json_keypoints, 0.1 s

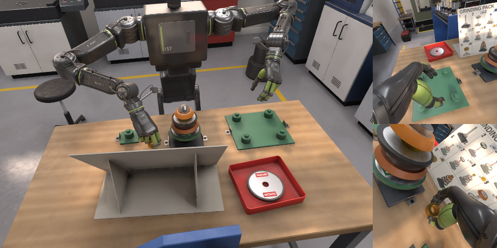R 485 -153 45, -1 -1 -100, 86 50 -1, 34, tips 15 22 124, 24 71 125, 6 71 126, -10 41 57, -21 41 52. L 379 300 155, 4 -47 -88, -100 -10 0, 62, tips 15 -8 124, 24 -85 125, 6 -85 126, -10 -40 66, -21 -40 59. Base. Camera 1176 -69 723, -75 6 -66, 12 99 -4
{"right": {"points": [485.4, -152.5, 165.4, 461.5, -166.9, 45.7, 507.8, -139.9, 45.2], "thumb": [14.9, 22.3, 124.4], "index": [23.9, 70.6, 125.4], "middle": [6.1, 71.3, 125.6], "ring": [-9.7, 41.1, 56.9], "little": [-21.5, 40.7, 51.6]}, "left": {"points": [373.3, 356.3, 261.1, 337.8, 295.6, 155.6, 419.5, 303.7, 155.4], "thumb": [14.8, -8.1, 124.4], "index": [23.7, -84.9, 125.0], "middle": [6.1, -85.4, 125.5], "ring": [-9.9, -40.2, 66.2], "little": [-21.3, -39.5, 59.3]}, "base": [0.0, 0.0, 0.000]}

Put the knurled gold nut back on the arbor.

{"right": {"points": [485.4, -151.7, 200.3, 467.9, -162.3, 80.5, 501.2, -142.8, 80.2], "thumb": [16.0, 31.9, 122.4], "index": [22.9, 67.1, 124.5], "middle": [6.2, 65.7, 123.6], "ring": [-10.6, 42.4, 56.9], "little": [-20.9, 40.4, 52.1]}, "left": {"points": [373.1, 356.4, 261.1, 337.9, 295.8, 155.6, 419.2, 303.8, 155.4], "thumb": [14.6, -7.8, 124.4], "index": [23.7, -84.8, 125.0], "middle": [6.1, -86.0, 125.5], "ring": [-9.3, -40.2, 65.7], "little": [-21.1, -39.5, 59.3]}, "base": [-0.1, -0.1, 0.000]}
